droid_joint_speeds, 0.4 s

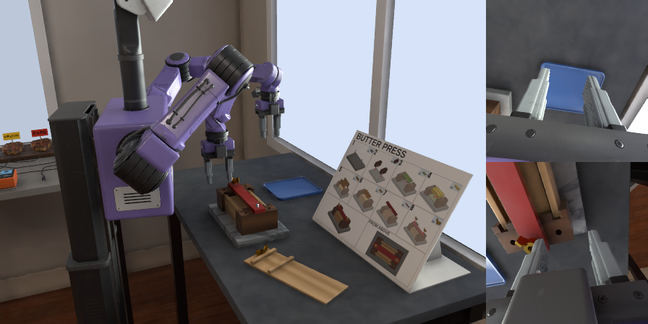R joints 134 -8 70 109 111 68 -21, 269 110 122, 1 0 -100, -99 -17 -1, 54. L joints 146 63 36 103 -37 -101 -17, 480 360 182, 0 0 -100, 97 23 0, 44. Torso joints 729. Base. Camera 163 -1246 651, 12 93 -33, 99 -14 -3

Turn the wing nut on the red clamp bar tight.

[-0.05, -0.02, -0.09, -0.18, 0.02, 0.04, -0.19, 0.43, 0.00, -0.01, 0.00, 0.00, 0.00, 0.01, 0.01, 0.53, 0.001, 0.000, 0.000, 0.000]
